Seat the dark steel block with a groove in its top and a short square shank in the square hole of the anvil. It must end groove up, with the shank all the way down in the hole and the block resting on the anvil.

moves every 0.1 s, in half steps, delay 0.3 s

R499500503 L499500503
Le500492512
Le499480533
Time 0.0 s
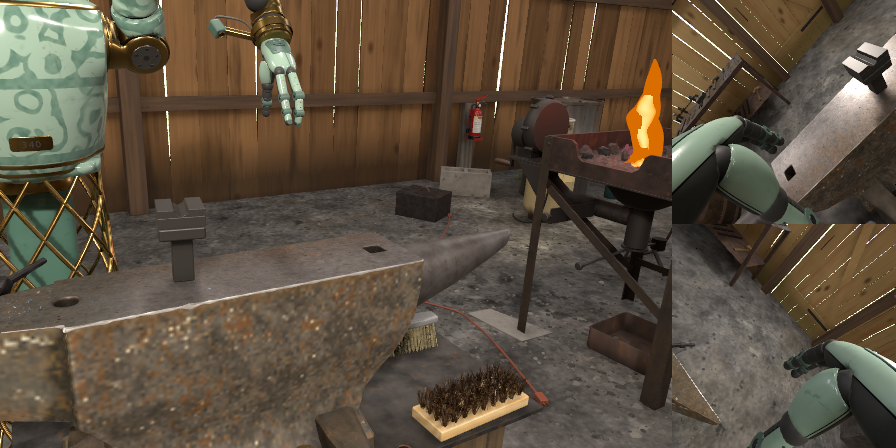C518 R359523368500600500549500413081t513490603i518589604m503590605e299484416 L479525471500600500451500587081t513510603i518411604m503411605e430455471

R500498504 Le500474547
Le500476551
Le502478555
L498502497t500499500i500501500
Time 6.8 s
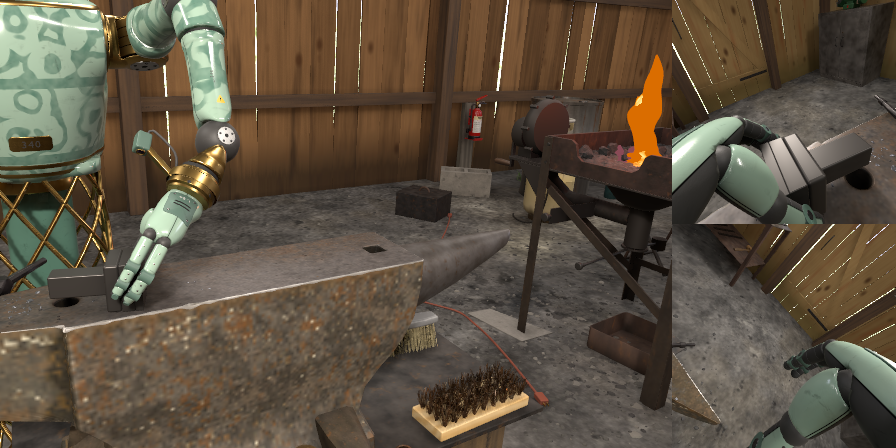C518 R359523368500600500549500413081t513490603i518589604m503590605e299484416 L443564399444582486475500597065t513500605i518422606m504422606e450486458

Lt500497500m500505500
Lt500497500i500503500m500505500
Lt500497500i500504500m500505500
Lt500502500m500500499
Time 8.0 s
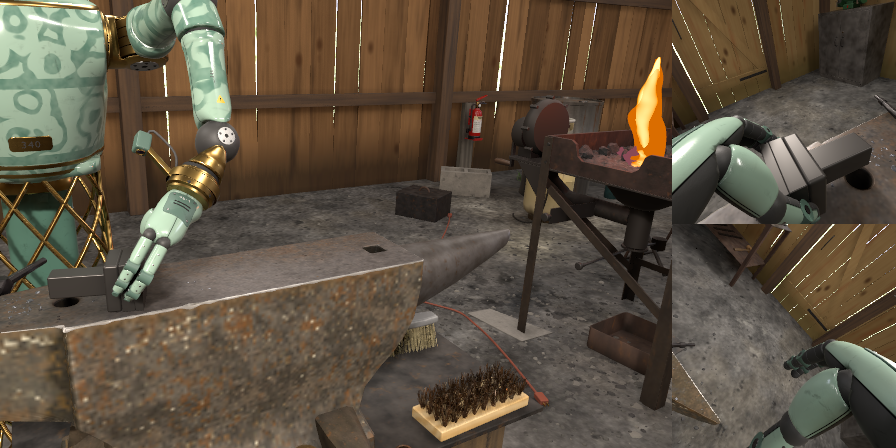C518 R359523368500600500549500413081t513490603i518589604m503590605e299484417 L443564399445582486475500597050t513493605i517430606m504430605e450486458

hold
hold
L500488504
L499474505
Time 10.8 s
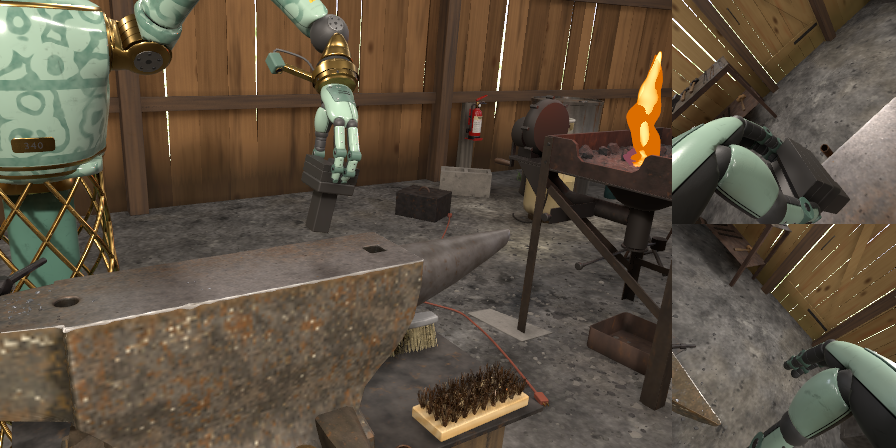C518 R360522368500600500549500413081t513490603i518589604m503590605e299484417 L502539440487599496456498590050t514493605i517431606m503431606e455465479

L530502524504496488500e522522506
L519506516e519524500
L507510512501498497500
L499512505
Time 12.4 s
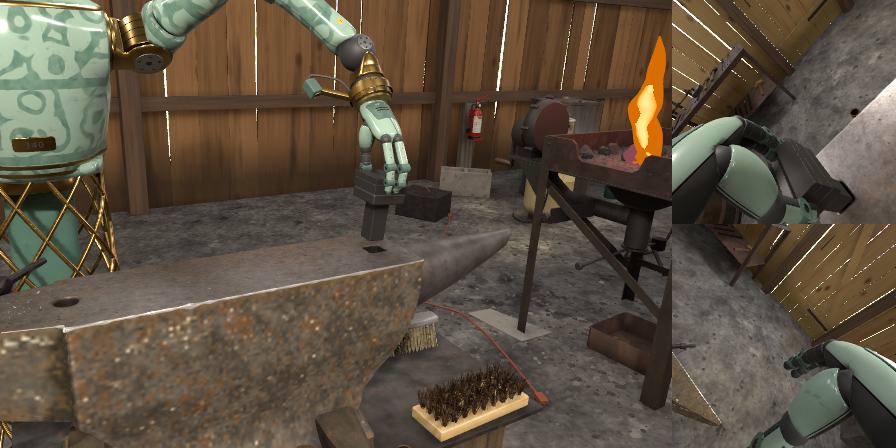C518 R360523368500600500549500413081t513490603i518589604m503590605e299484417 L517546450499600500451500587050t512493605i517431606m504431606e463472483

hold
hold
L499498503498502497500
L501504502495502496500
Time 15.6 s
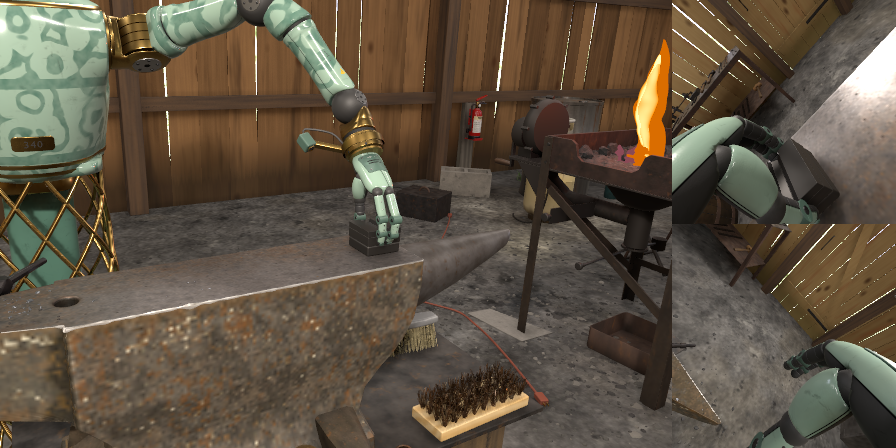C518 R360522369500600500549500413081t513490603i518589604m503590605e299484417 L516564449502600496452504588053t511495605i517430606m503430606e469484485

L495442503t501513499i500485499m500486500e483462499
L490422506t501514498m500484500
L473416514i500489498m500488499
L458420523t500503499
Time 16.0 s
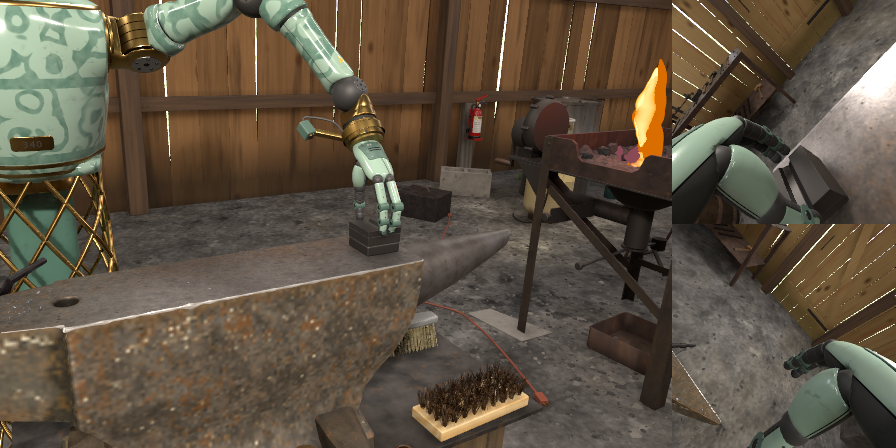C518 R360523369500600500549500413081t513490603i518589604m503590605e299484416 L516558449502600497452504588063t512500604i517424606m503424606e468481485

L454436528
L460456522
L476480514
L491496505
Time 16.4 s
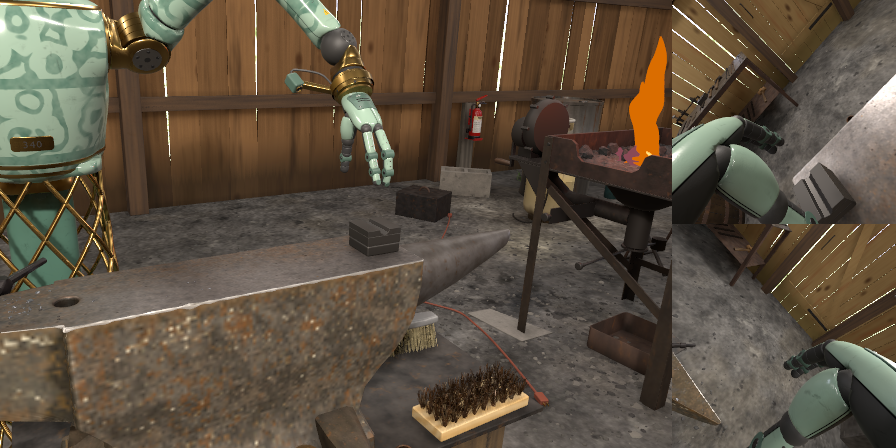C518 R360523368500600500549500413081t513490603i518589604m503590605e299484416 L510541452502600496452504588081t512511603i517411604m503410605e461466487

hold
hold
L499500503
hold
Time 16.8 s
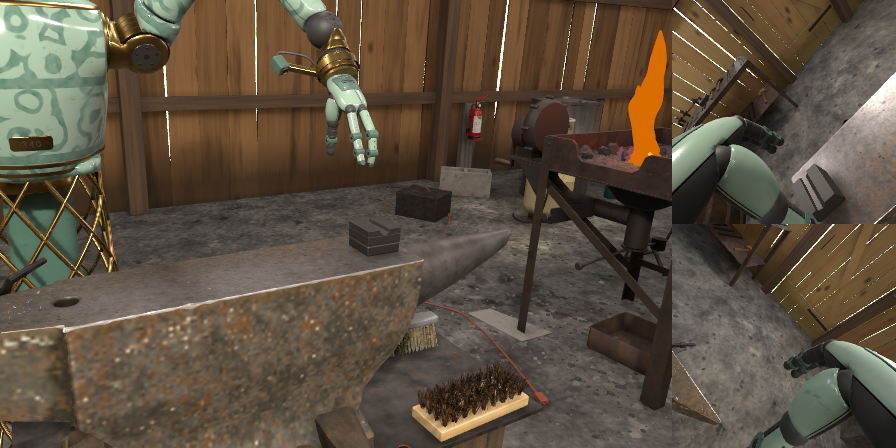C518 R359523368500600500549500413081t513490603i518589604m503590605e299484416 L506537454502600497452504588081t512510603i517411604m503410605e456460489

hold
hold
hold
hold
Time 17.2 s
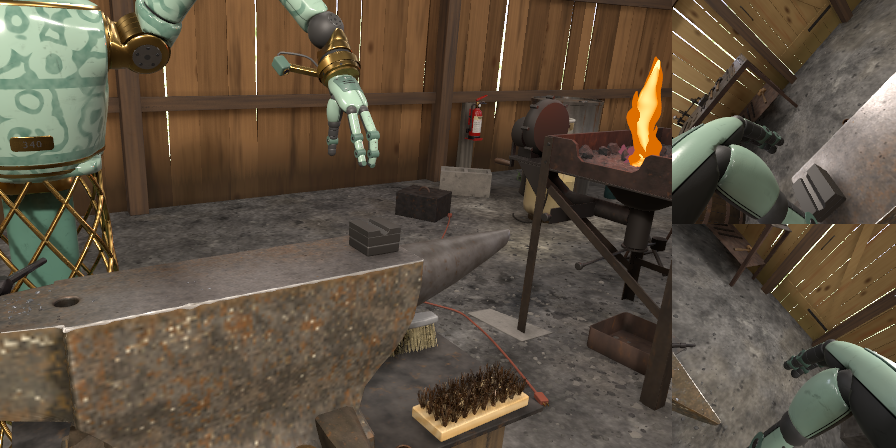C518 R360523368500600500549500413081t513490603i518589604m503590605e299484416 L506537454502600497452504588081t512510603i517411604m503410605e456460489

hold
hold
hold
hold
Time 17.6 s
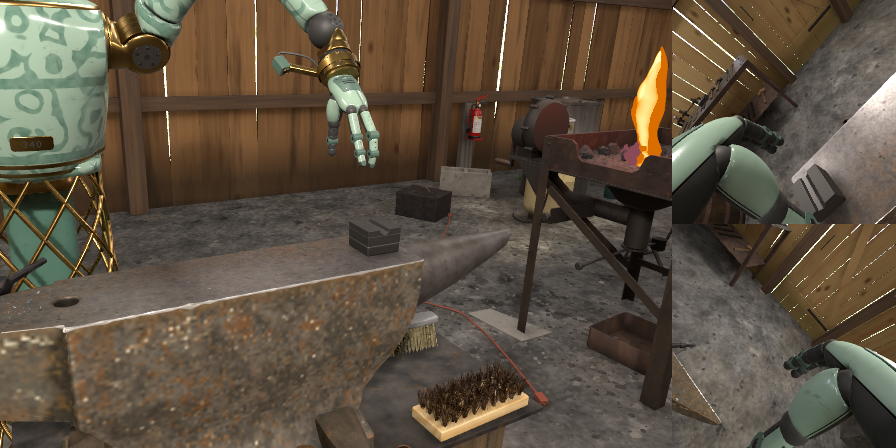C518 R360523368500600500549500413081t513490603i518589604m503590605e299484416 L506537454502600497452504588081t512510603i517411604m503410605e456460489

hold
hold
hold
hold
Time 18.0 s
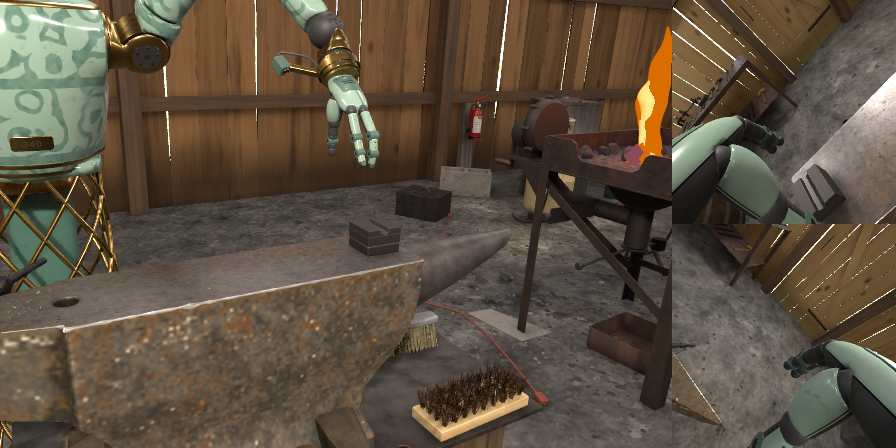C518 R360523368500600500549500413081t513490603i518589604m503590605e299484416 L506537454502600497452504588081t512510603i517411604m503410605e456460489

hold
hold
hold
hold
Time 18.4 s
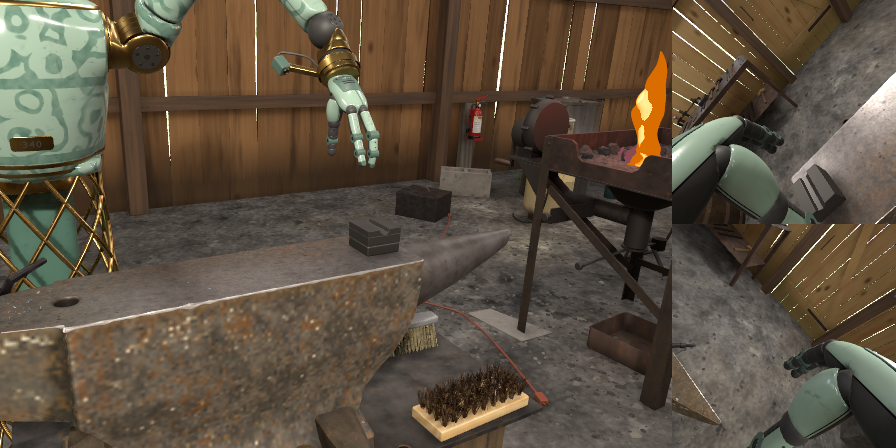C518 R360523368500600500549500413081t513490603i518589604m503590605e299484416 L506537454502600497452504588081t512510603i517411604m503410605e456460489

done
